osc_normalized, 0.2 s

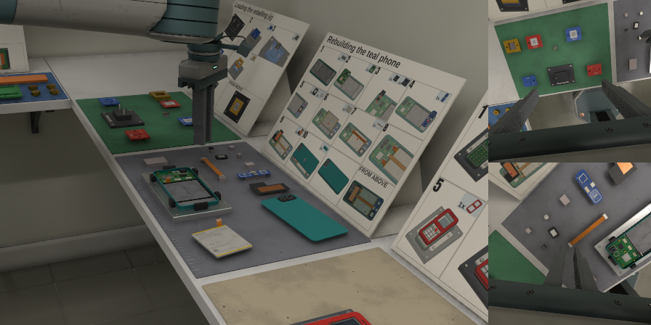R 633 -32 879, 0 -1 -100, -73 -68 1, 17. L 555 248 1073, 0 0 -100, 0 -100 0, 128. Base. Camera 229 -1166 1314, 38 85 -38, 92 -39 4

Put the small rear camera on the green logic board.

[0.083, 0.097, -0.004, 0.010, -0.003, -0.234, 0.73, 0.000, 0.000, 0.000, 0.000, 0.000, 0.000, -1.00, 0.000, 0.000, 0.000]
